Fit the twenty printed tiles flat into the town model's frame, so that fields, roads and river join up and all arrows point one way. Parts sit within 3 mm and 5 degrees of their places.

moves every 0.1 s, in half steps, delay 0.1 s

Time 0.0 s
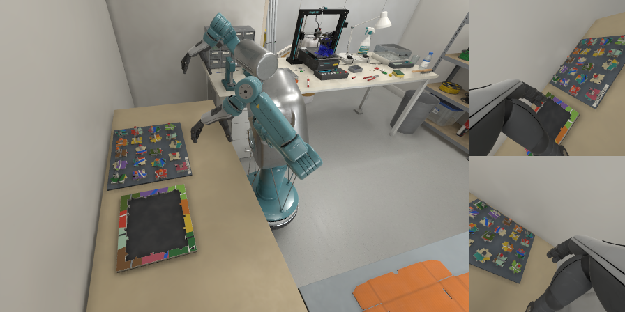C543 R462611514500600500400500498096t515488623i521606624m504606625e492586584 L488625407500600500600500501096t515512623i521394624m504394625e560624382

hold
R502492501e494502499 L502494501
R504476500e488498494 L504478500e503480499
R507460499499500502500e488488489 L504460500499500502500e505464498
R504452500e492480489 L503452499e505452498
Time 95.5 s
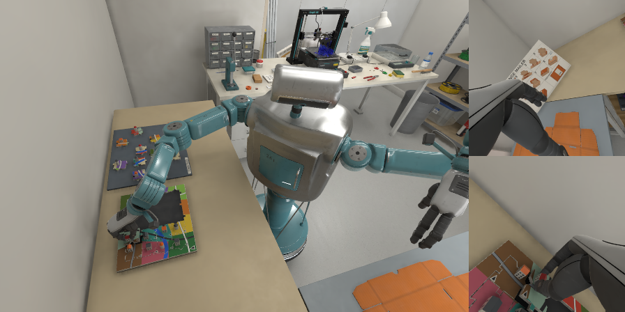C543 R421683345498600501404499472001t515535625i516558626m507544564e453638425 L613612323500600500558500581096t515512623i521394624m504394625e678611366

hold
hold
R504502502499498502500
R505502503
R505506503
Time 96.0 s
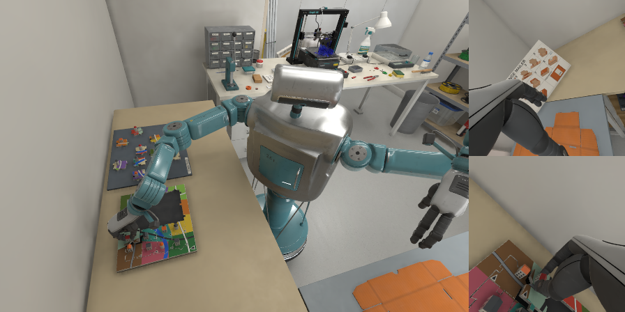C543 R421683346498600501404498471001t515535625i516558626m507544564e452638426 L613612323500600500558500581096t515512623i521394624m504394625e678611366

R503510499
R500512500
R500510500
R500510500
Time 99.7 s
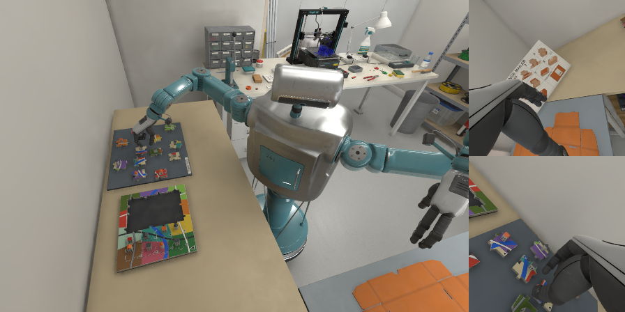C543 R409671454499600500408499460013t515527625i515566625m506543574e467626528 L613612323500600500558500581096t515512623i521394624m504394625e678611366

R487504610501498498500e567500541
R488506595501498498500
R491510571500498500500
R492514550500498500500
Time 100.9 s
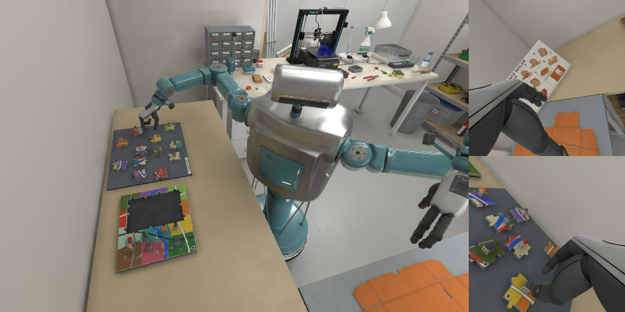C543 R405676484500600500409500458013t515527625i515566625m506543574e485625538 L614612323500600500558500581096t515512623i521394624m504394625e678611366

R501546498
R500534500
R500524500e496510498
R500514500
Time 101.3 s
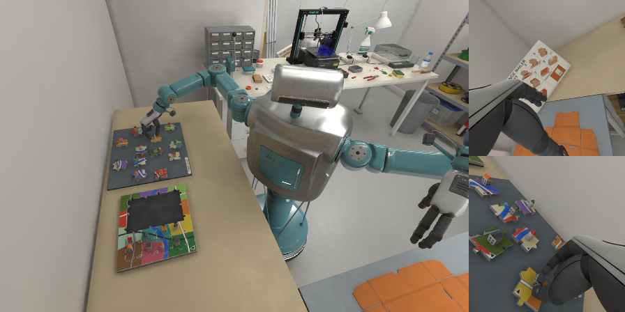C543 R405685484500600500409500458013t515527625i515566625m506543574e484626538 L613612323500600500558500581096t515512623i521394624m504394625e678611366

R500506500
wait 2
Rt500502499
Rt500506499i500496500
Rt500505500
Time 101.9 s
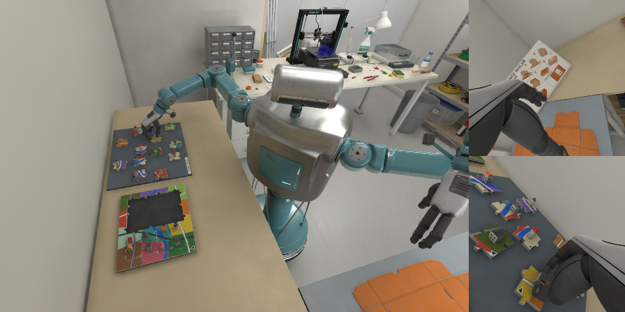C543 R405686484500600500409500458010t515529624i515565625m506543574e484627538 L613612323500600500558500581096t515512623i521394624m504394625e677611366

Ri500495500
Rt500503500i500495500
Rt500504500i500495500
Rt500502500i500497500
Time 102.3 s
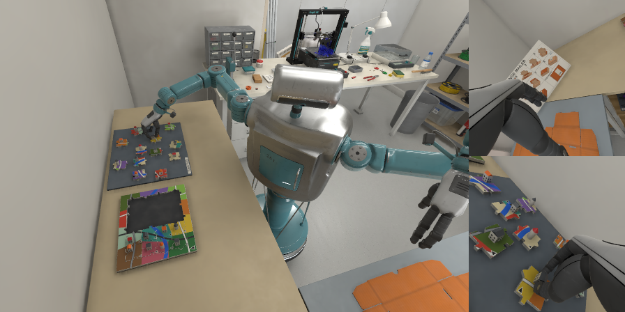C543 R405686484500600500409500458004t515533624i515561626m506543574e484627538 L613612323500600500558500581096t515512623i521394624m504394625e677611366

Rt501503499i501496499
Rt501506498i501494498m500500497
R500484500
R500458500t501508498i501493498m500500497
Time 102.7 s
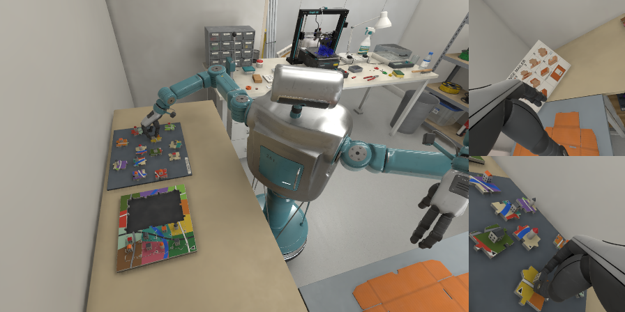C543 R405686484500600500409500458003t515533624i516559626m506543572e484627538 L613612323500600500558500581096t515512623i521394624m504394625e677611366

R502438483m500500497
R506430454500502500500m500500497
R510444418500504500500m500500497e457494478
R516468389500504500500e437502466
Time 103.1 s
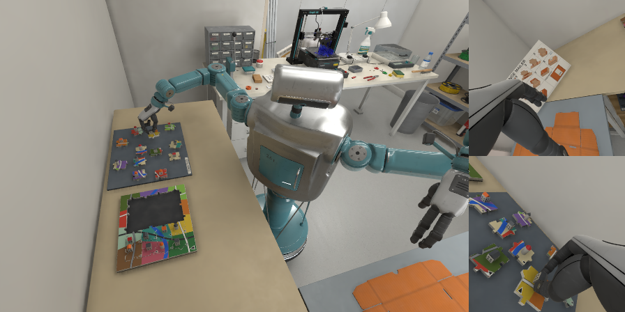C543 R406672475500600500409500459003t515534624i516559626m506543568e480625536 L614612323500600500558500581096t515512623i521394624m504394625e677611366

R520488373500504500500m500500497e424506455
R523496370500504500500
R528500371500504500500
R531500372499504502500m500501498
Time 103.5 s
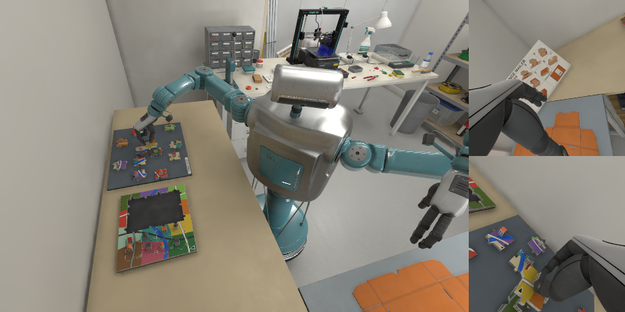C543 R410670451500600500408500462003t515534624i516559626m506544566e468625528 L613612323500600500558500581096t515512623i521394624m504394625e677611366

R538500373497504501500
R544500374498506499500
R549500377
R555502380500504500500e442520376
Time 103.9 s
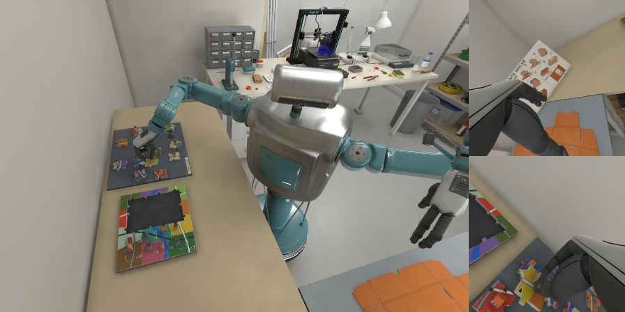C543 R419670424500600500406500465003t515534624i516559626m506545564e450629509 L613612323500600500558500581096t515512623i521394624m504394625e677611366

R562500383499504502500e454516374
R567498386499504502500e467512366
R572502389500504500500e480512364
R576502391500504500500e493510360
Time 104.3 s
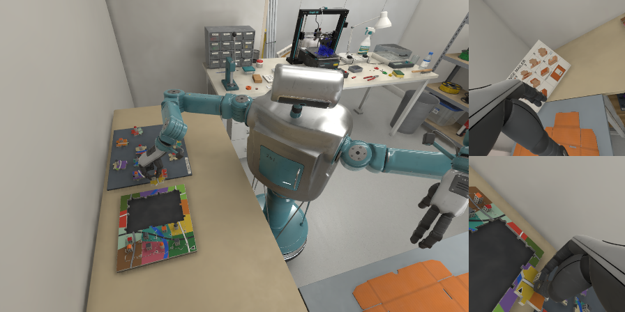C543 R432670399499600500405499468003t515534624i516559626m506545564e440633482 L613612323500600500558500581096t515512623i521394624m504394625e678611366

R579504394500504500500e507508362
R579510397500504500500e519498370
R568526416e523494397
R550546442497502501500e519508431
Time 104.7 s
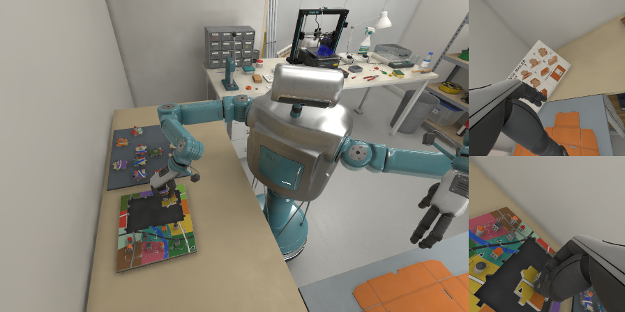C543 R448672377499600500404499471003t515534624i516559626m506545564e441634453 L614612323500600500558500581096t515512623i521394624m504394625e678611366

R527554469
R511550488
R501532498
R500516500
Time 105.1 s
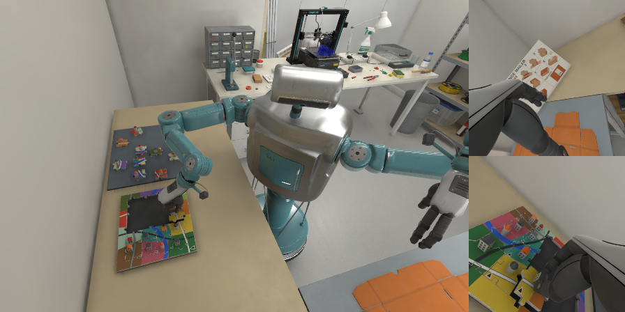C543 R453682371498600499404498472003t515534624i516559626m506545564e443638443 L613612323500600500558500581096t515512623i521394624m504394625e677611366

hold
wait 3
R499500502
R499504502500498500500
R499508502
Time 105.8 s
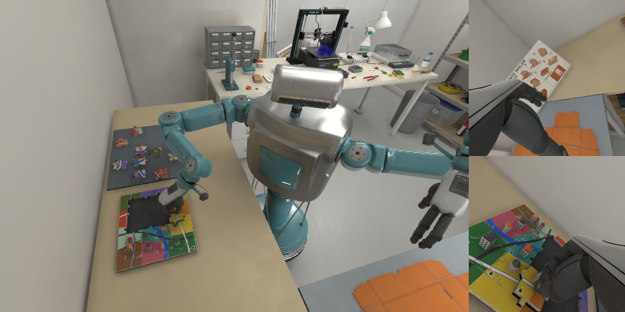C543 R453683371499600499404498472003t515534624i516559626m506545564e444639443 L613612323500600500558500581096t515512623i521394624m504394625e677611366

R500512500
R502512501
R502512501
R500510500
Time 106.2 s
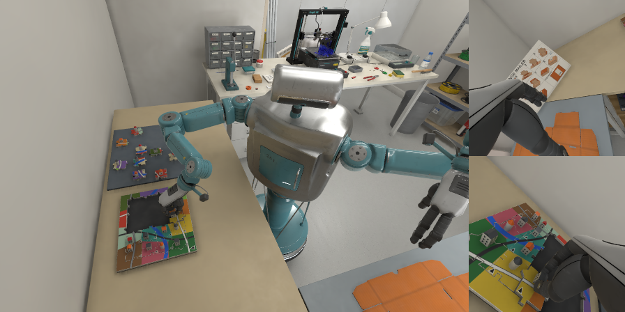C543 R453686371498600499404498471003t515534624i516559626m506545564e443640444 L613612323500600500558500581096t515512623i521394624m504394625e677611366

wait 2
R500502500t501506498
R500504500t500503499i500497499
Rt500499500i500501500
R500502500t500499500
Rt500498500i500502500
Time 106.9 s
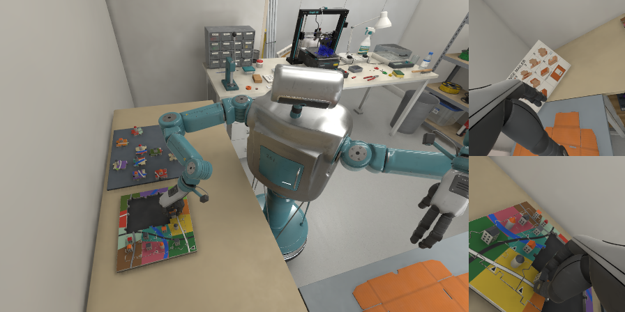C543 R453687371499600499404498471005t515533624i516560626m506545564e444640444 L613612323500600500558500581096t515512623i521394624m504394625e677611366

R500494500t500498500i500502500
R500472500t500496500i499504500
R498446504t500496500i499505500m500501503
R486432527502498501500m500500504
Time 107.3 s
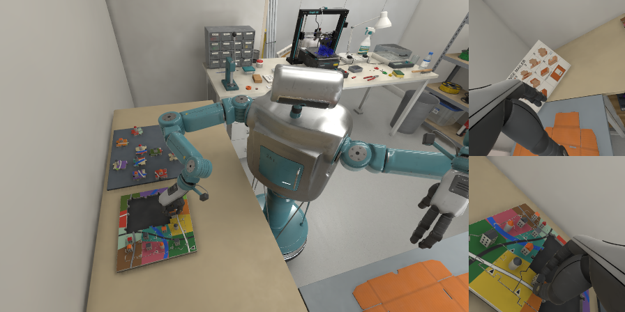C543 R453683371499600499404498471010t515529624i515564626m506545564e443640444 L613612323500600500558500581096t515512623i521394624m504394625e677611366

R470430554502496501500m500500505e479462559
R454452586501488498500m500499507e475470606
R445478609501480498500m500498504e479484647
R443494621500474500500m500499504
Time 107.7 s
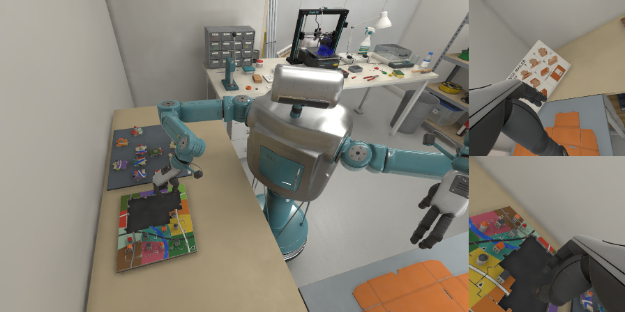C543 R444671388499600499407499463013t515528624i515567626m507543572e439632465 L613612323500600500558500581096t515512623i521394624m504394625e678611366

R448500624500470500500
R453500627501466498500
R461500630501462498500
R470500633502456501500
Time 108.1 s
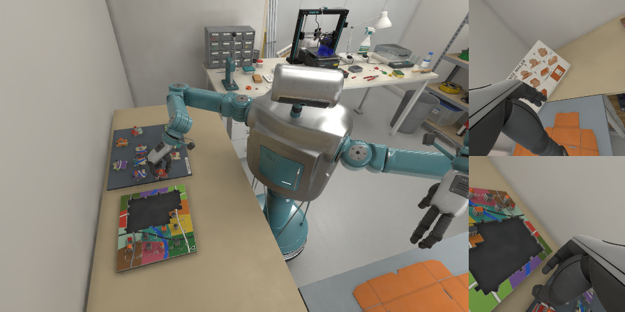C543 R435671412500600499417499444012t515528624i515567626m507543574e443631494 L613612323500600500558500581096t515512623i521394624m504394625e678611366

R478500635502452501500e611484653
R486500632503448499500
R495500630501444498500
R501500626500442500500e605502571
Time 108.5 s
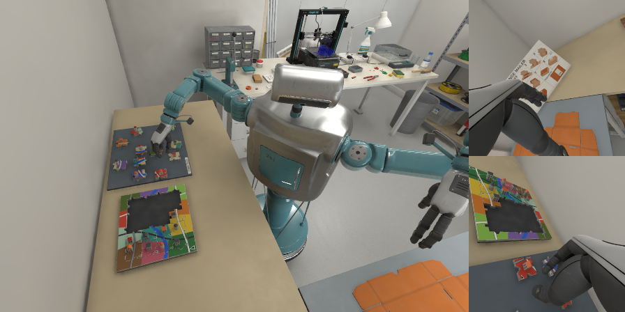C543 R432671443500600500447500415012t515528624i515567626m507543574e472627531 L613612323500600500558500581096t515512623i521394624m504394625e678611366

R505500622500440500500e586518551
R511502611502440501500e562526532
R513506598503444499500e540526518
R512512578503452499500
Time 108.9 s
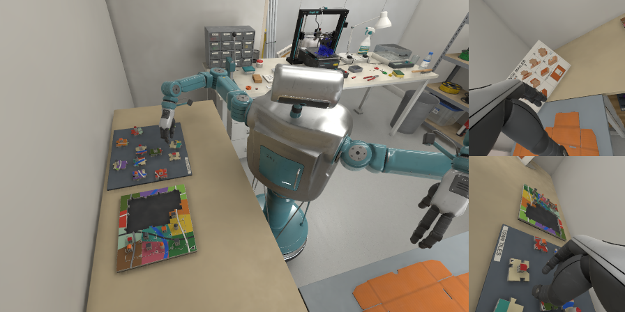C543 R434671465499600499481499402012t515528624i515567626m507543574e485630538 L613612323500600500558500581096t515512623i521394624m504394625e677611366

R508516556503464499500
R504512531503478499500
R503504513
hold
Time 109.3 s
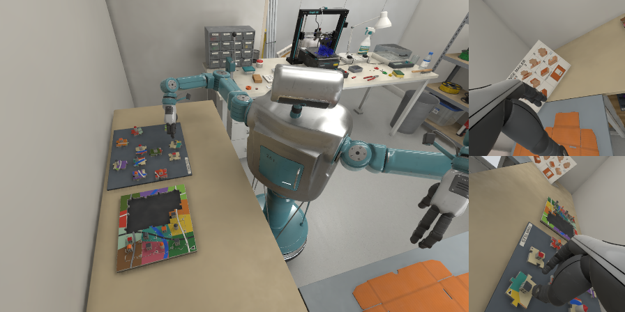C543 R435673475500600499503499400012t515528624i515567626m507543574e488634540 L613612323500600500558500581096t515512623i521394624m504394625e677611366

hold
R500526500
R500550500
R500552500
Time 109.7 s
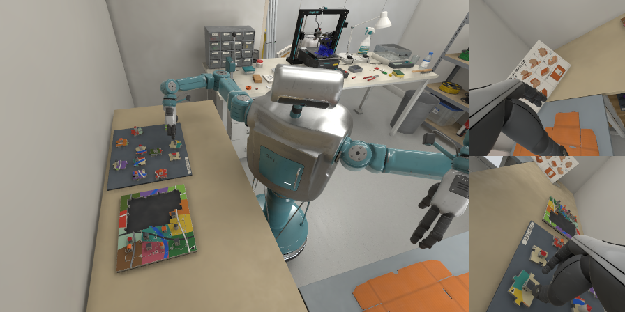C543 R435677475500600500503500400012t515528624i515567626m507543574e489634540 L613612323500600500558500581096t515512623i521394624m504394625e677611366

R501542498
R500530500
R500520500
R500510500
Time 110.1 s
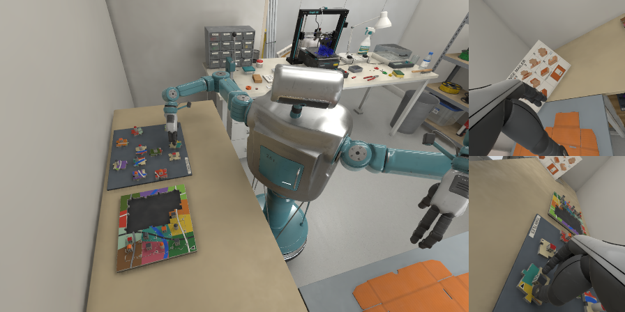C543 R435685475500600500503500400012t515528624i515567626m507543574e489635540 L613612323500600500558500581096t515512623i521394624m504394625e677611366

R500504500
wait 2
Rt500505500i500494500
hold
Ri501493500
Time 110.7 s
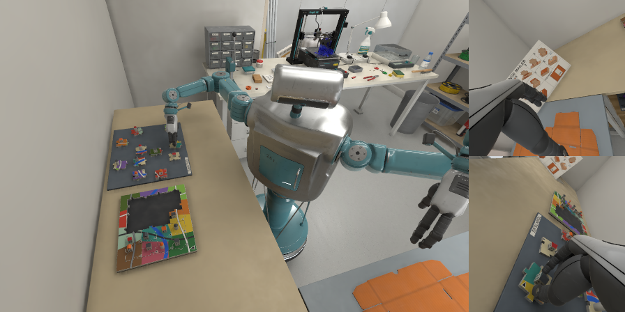C543 R435686475500600500503500400009t515530624i515564626m507543574e489635540 L613612323500600500558500581096t515512623i521394624m504394625e677611366

Rt500504500i501493500
Rt500504500i501493500
Rt500501500i500496499
Rt501506498i501494497m500500498
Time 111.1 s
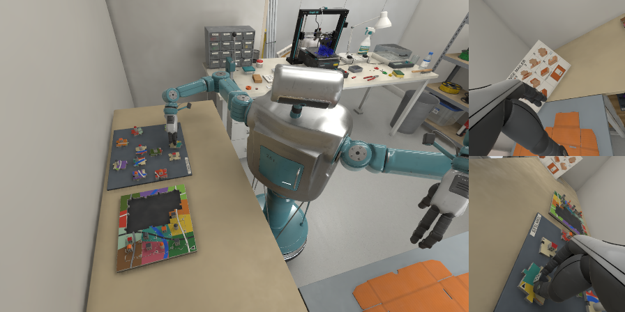C543 R435686475500600500503500400004t515532625i516559627m507543574e489635540 L613612323500600500558500581096t515512623i521394624m504394625e677611366

Rt501507497i501493497m500500497
R500486500t501510498i501492498m500500497
R500462500t501509498m500500497
R501442489500504500500t501508498m500500497
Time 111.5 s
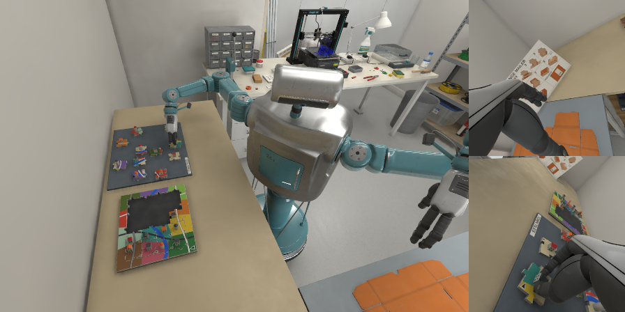C543 R435685475500600500503500400003t515533624i516558626m507543571e489635540 L613612323500600500558500581096t515512623i521394624m504394625e677611366

R503432472500512500500e492490498
R506442440500526500500i502491497m500500497e481486493
R507464403500542500500e465478485
R508484378500548500500m500500497
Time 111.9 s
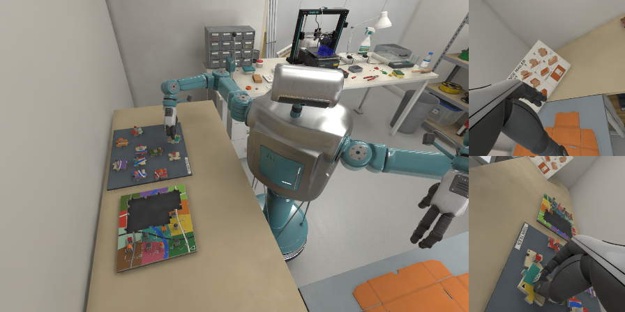C543 R436671466500600500489500401003t515533624i516558626m507543568e485631538 L614612323500600500558500581096t515512623i521394624m504394625e677611366

R508494369498546499500
R511498369497544501500
R512500367497544501500m500501499e394498421
R510500366497546501500
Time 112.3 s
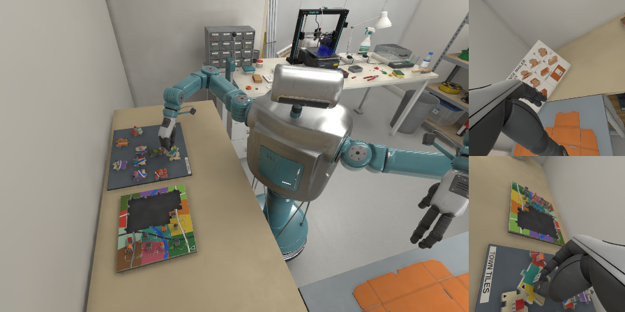C543 R437670442500600501461501408003t515533624i517558626m507543565e472626531 L613612323500600500558500581096t515512623i521394624m504394625e677611366

R508500365497546501500
R509500368497546501500
R511500369497546501500e416526329
R511500369497544501500e441518322
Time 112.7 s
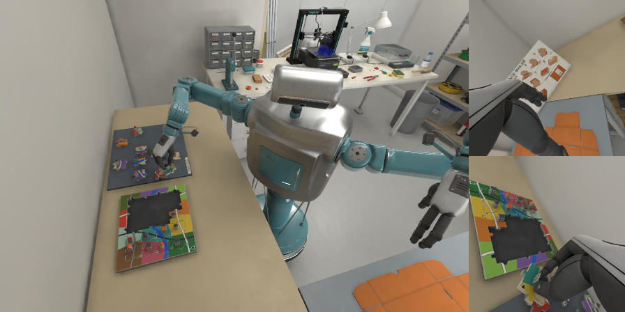C543 R439670414500600500433500426004t515533624i517558626m507544565e448630504 L613612323500600500558500581096t515512623i521394624m504394625e677611366

R509498368499544502500e465512318
R511504369500544500500e488510321
R512512371500544500500e510508330 Le502496505
R508526392499538502500
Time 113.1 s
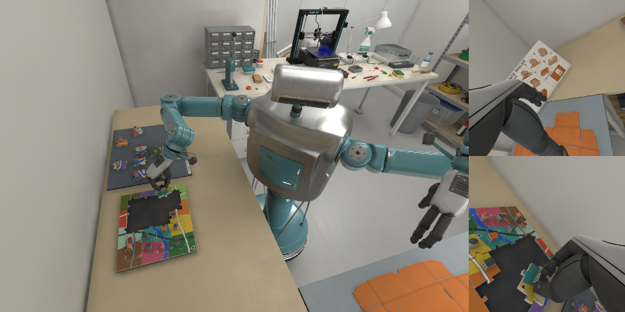C543 R441670385500600500413500451004t515533624i517558626m507544565e439634466 L613612323500600500558500581096t515512623i521394624m504394625e677611366

R507544425499528502500
R503556459499518502500
R499554484
R499538497500502500500
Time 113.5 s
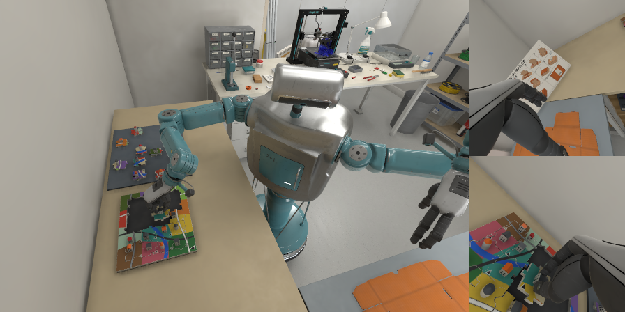C543 R443679368499600500404499472004t515533624i517558626m507544565e443639444 L613612323500600500558500581096t515512623i521394624m504394625e678611366

hold
R500504500
hold
hold
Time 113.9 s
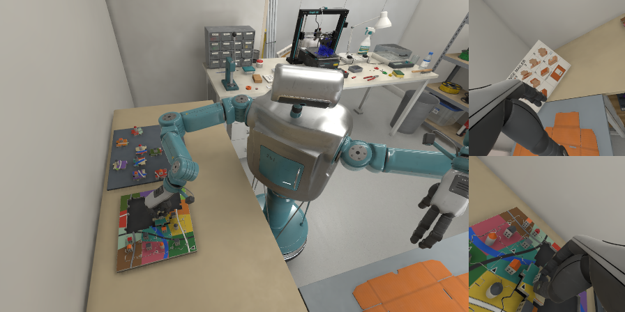C543 R443683368499600500404499472004t515533624i517558626m507544565e444640444 L613612323500600500558500581096t515512623i521394624m504394625e678611366

R499500502500502500500
R501500503499504502500
R504504502499504502500t502508498i500492498
R504508502
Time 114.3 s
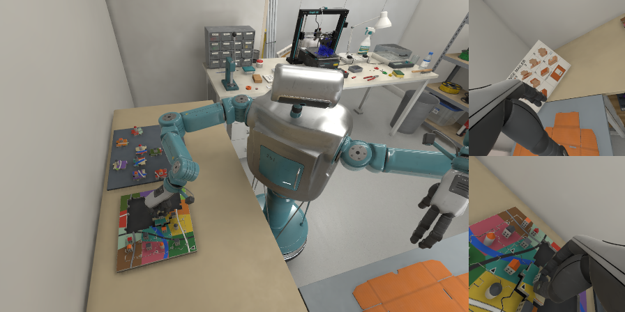C543 R443683368498600500403498474004t515533624i516558626m507544565e444640444 L613612323500600500558500581096t515512623i521394624m504394625e678611366

R502512501
R500512500
R500512500500502500500
R501514498
